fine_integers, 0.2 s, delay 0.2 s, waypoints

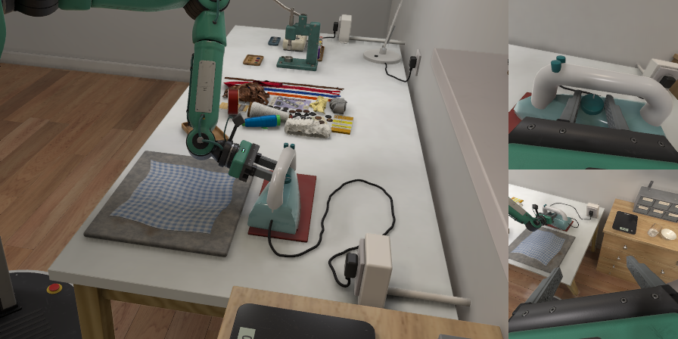R 449 -35 461, 41 69 -60, 91 -37 20, 110. L 479 647 97, 71 65 -26, 68 -74 1, 40. Camera 1315 -102 759, -68 54 -50, 60 80 4
44942,-3494,46100,-20316,-15235,-11816,11000,47910,64691,9720,-20487,-8055,-15663,4015

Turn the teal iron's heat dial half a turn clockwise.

44881,-3475,46177,-20311,-15229,-11837,11000,47700,65096,9920,-22590,-4913,-17351,3015
